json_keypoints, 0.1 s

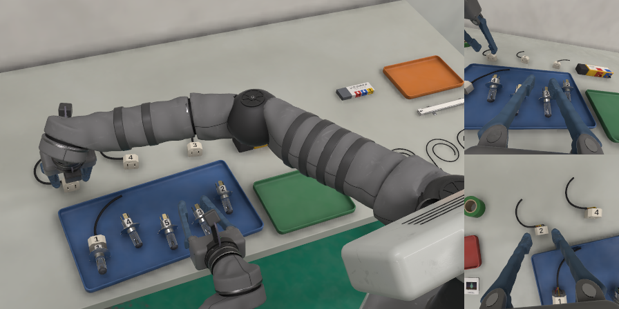R 757 -212 66, 34 -27 -90, -62 -79 0, 46. L 481 -278 86, 75 -60 -29, -63 -78 -1, 31. Camera 114 359 1056, 29 -61 -74, -86 -50 8
{"right": {"points": [715.7, -179.9, 174.0, 777.0, -186.5, 65.9, 736.3, -238.3, 66.1]}, "left": {"points": [391.4, -205.6, 120.8, 464.9, -297.3, 85.6, 496.9, -257.7, 86.0]}}

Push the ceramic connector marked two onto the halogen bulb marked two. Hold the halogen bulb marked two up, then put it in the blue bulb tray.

{"right": {"points": [715.5, -179.9, 174.0, 776.9, -186.5, 66.0, 736.2, -238.3, 66.1]}, "left": {"points": [354.6, -264.4, 97.8, 431.5, -357.8, 77.4, 463.1, -317.9, 77.3]}}
